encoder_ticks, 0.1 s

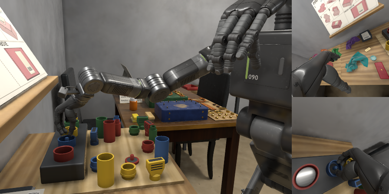R joints 58 23 -30 57 4 -90 66, 642 -381 126, 0 0 -100, 50 -87 0, 18, tips 15 30 124, 24 63 125, 6 64 125, -10 41 64, -22 39 59. L joints 99 42 -64 110 71 -102 61, 468 161 406, 0 0 -100, -100 0 0, 96, tips 15 12 123, 21 -106 124, 4 -106 125, -13 -107 122, -28 -104 102. Torso joints 335. Base. Camera 821 406 434, -54 -81 -22, -84 55 2
2704,2307,1708,2699,2091,1022,2802,18,15,30,124,24,63,125,6,64,125,-10,41,64,-22,39,59,3171,2520,1322,3296,2860,885,2744,96,15,12,123,21,-106,124,4,-106,125,-13,-107,122,-28,-104,102,335,0,0,2048

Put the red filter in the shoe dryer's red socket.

2674,2330,1704,2783,2111,991,2794,28,15,25,124,24,68,125,6,69,126,-10,41,65,-21,39,60,3170,2521,1322,3298,2859,885,2745,96,15,12,123,21,-106,124,4,-106,125,-13,-107,122,-28,-104,102,335,0,0,2048
